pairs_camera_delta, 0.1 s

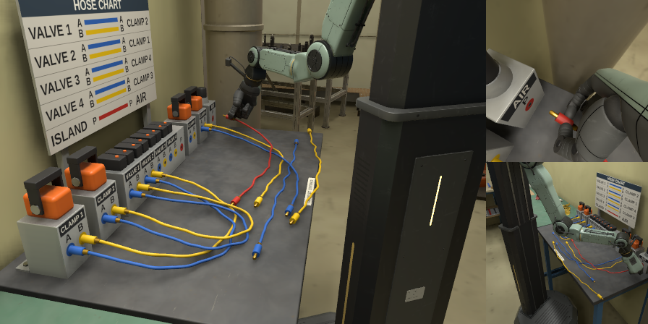R -45 -154 1432, -44 90 2, 13 3 99, 1, tips 24 42 128, 26 69 130, 8 55 74, -14 52 66. Base. Camera 462, 0 -92 -39

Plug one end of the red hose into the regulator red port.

position x=+0 y=+0 z=+0 rotation rx=+0.0 ry=+0.2 rz=-0.5 grip=-1 thumb thumb_x=+2 thumb_y=+10 thumb_z=-4 index index_x=+1 index_y=-9 index_z=-5 middle middle_x=+0 middle_y=-1 middle_z=+1 ring ring_x=+0 ring_y=+0 ring_z=+1 | base forward=+0 left=+0 turn_left=+0.0
